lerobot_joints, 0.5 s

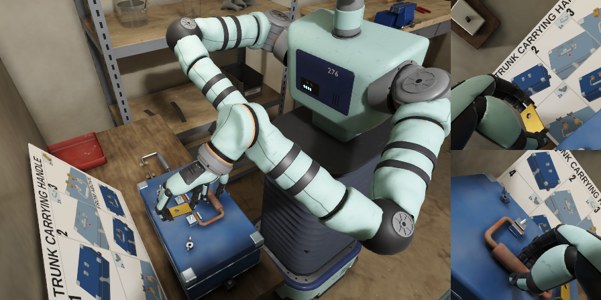R joints 110 29 -102 110 78 -94 148, 489 22 125, 10 -1 -100, 99 -7 10, 15, tips 13 27 105, 18 54 106, 3 54 106. L joints 70 39 -34 103 70 -110 87, 609 104 247, 17 -5 -99, -98 7 -17, 35, tips 12 -15 104, 20 -62 105, 6 -62 105. Torso joints 192. Base. Camera 729 442 690, -42 -63 -65, -82 57 -2
{"right_j1.pos": 109.8, "right_j2.pos": 28.8, "right_j3.pos": -101.7, "right_j4.pos": 109.6, "right_j5.pos": 78.1, "right_j6.pos": -93.6, "right_j7.pos": 148.2, "right_grip.pos": 19, "right_thumb_x.pos": 13.1, "right_thumb_y.pos": 26.7, "right_thumb_z.pos": 105.1, "right_index_x.pos": 17.8, "right_index_y.pos": 54.3, "right_index_z.pos": 105.6, "right_middle_x.pos": 3.4, "right_middle_y.pos": 54.2, "right_middle_z.pos": 105.8, "left_j1.pos": 69.8, "left_j2.pos": 38.5, "left_j3.pos": -34.4, "left_j4.pos": 103.4, "left_j5.pos": 69.7, "left_j6.pos": -110.4, "left_j7.pos": 87.1, "left_grip.pos": 43, "left_thumb_x.pos": 12.2, "left_thumb_y.pos": -14.6, "left_thumb_z.pos": 104.3, "left_index_x.pos": 20.3, "left_index_y.pos": -62.0, "left_index_z.pos": 105.2, "left_middle_x.pos": 5.6, "left_middle_y.pos": -62.3, "left_middle_z.pos": 105.1, "t1.pos": 192.1, "forward.pos": 0.0, "left.pos": 0.0, "turn_left.pos": 0.0}

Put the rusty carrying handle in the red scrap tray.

{"right_j1.pos": 111.9, "right_j2.pos": 30.3, "right_j3.pos": -100.4, "right_j4.pos": 110.7, "right_j5.pos": 80.7, "right_j6.pos": -94.0, "right_j7.pos": 147.2, "right_grip.pos": 0, "right_thumb_x.pos": 14.1, "right_thumb_y.pos": 41.7, "right_thumb_z.pos": 99.7, "right_index_x.pos": 16.8, "right_index_y.pos": 43.1, "right_index_z.pos": 102.3, "right_middle_x.pos": 3.4, "right_middle_y.pos": 48.5, "right_middle_z.pos": 103.5, "left_j1.pos": 69.8, "left_j2.pos": 38.5, "left_j3.pos": -34.4, "left_j4.pos": 103.5, "left_j5.pos": 69.7, "left_j6.pos": -110.5, "left_j7.pos": 87.2, "left_grip.pos": 25, "left_thumb_x.pos": 12.5, "left_thumb_y.pos": -23.6, "left_thumb_z.pos": 103.2, "left_index_x.pos": 20.0, "left_index_y.pos": -57.9, "left_index_z.pos": 104.4, "left_middle_x.pos": 5.5, "left_middle_y.pos": -58.1, "left_middle_z.pos": 104.1, "t1.pos": 192.1, "forward.pos": 0.0, "left.pos": 0.1, "turn_left.pos": 0.0}
